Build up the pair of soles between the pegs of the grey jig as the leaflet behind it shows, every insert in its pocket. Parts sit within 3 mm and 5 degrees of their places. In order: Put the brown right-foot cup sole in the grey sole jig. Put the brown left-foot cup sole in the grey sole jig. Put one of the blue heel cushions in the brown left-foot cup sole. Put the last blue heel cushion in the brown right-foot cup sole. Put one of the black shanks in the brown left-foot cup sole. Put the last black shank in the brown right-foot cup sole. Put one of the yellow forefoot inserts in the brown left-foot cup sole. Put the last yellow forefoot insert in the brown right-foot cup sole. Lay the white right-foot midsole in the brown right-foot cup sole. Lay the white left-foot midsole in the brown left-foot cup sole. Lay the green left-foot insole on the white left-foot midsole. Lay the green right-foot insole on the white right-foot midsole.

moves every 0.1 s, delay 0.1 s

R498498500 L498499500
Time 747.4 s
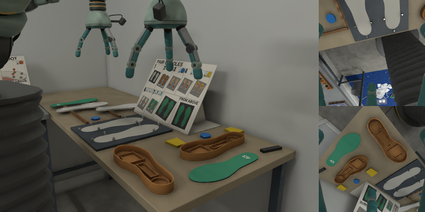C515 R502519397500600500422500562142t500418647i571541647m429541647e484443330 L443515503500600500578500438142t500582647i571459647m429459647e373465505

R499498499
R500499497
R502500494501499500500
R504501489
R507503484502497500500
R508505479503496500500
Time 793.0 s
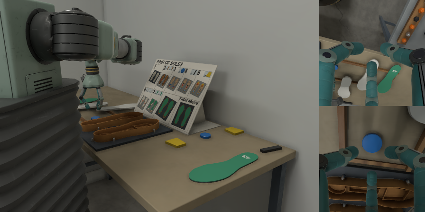C515 R423579545500600500597500526045t500469646i526515646m474515647e469514493 L343533527500600500401500513029t500523646i520489647m481489647e284494493

R500506499e495510499
hold
hold
hold
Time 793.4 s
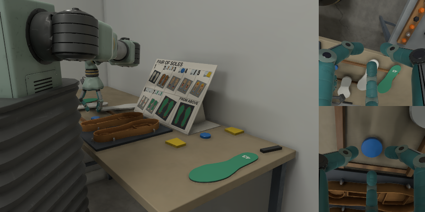C515 R422581546500600500597500526045t500469646i526515646m474515647e469516493 L343533527500600500401500513029t500523646i520489647m481489647e284494493

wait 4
L502498498
hold
hold
hold
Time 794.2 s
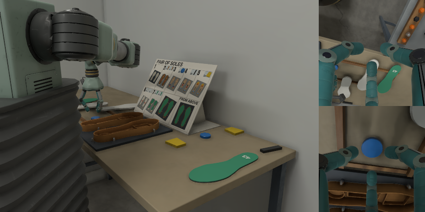C515 R422581546500600500597500526045t500469646i526515646m474515647e469516493 L343533527500600500401500513029t500523646i520489647m481489647e284494494

hold
R501509499 L501499499
R501519499
R501525498
R501523498
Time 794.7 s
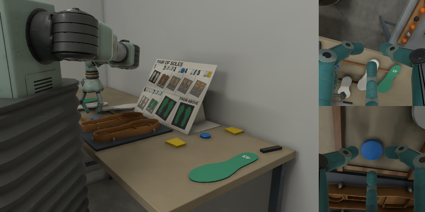C515 R422586546500600500597500526045t500469646i526515646m474515647e468519492 L343533527500600500401500513029t500523646i520489647m481489647e284494494

R501514498
hold
hold
hold
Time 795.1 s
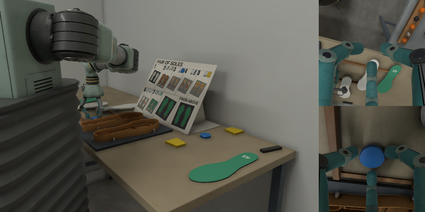C515 R422589546500600500597500526045t500469646i526515646m474515647e467521492 L343533527500600500401500513029t500523646i520489647m481489647e284494494

R501499499
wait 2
Rt500504500i497499500m504498500
Rt500511500i490495500m510494500
Rt500511500m510494500
Rt500510500i491495500m506497500
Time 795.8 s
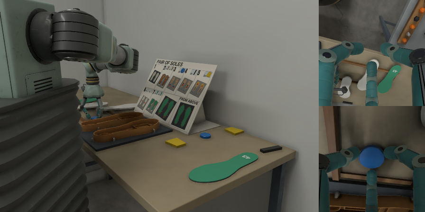C515 R422589546500600500597500526033t500476646i521513646m479512647e467521492 L343533527500600500401500513029t500523646i520489647m481489647e284494494

Rt500501499i498498498m503498498
Rt500505498i492495497m510495496
hold
hold
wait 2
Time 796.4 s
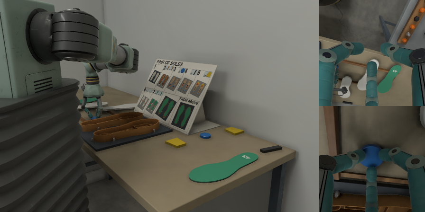C515 R423589546500600500597500526025t500480646i518510647m482510647e467521492 L343533527500600500401500513029t500523646i520489647m481489647e284494494

R501497498
R501491498
R501477495500498501500
R502463488500497501500
R505460470500492500500
R507465452500487500500
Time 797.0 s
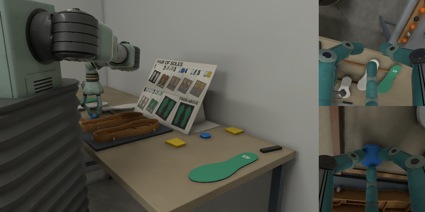C515 R423582544500600500596500528025t500480646i518510647m482510647e472516492 L343533527500600500401500513029t500523646i520489647m481489647e284494494

R510477436500483499500e545491488
R511487429499481499500e544498485
R511495426499481499500
R511501429498482499500
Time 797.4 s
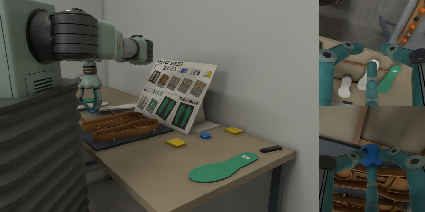C515 R425575526501600501590499544025t500480646i519510647m482510647e486513488 L343533527500600500401500513029t500523646i520489647m481489647e284494494

R509509440498486500500
R507515454499490500500
R505514472
R502509485
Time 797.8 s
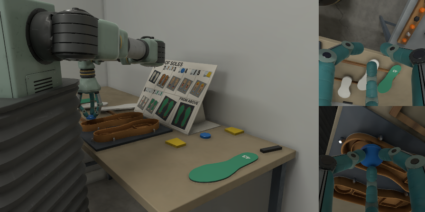C515 R428578508501600500582499557025t500480646i519510647m482510647e493516484 L343533527500600500401500513029t500523646i520489647m481489647e284494494

R501503494
R500500497499500500500
hold
hold
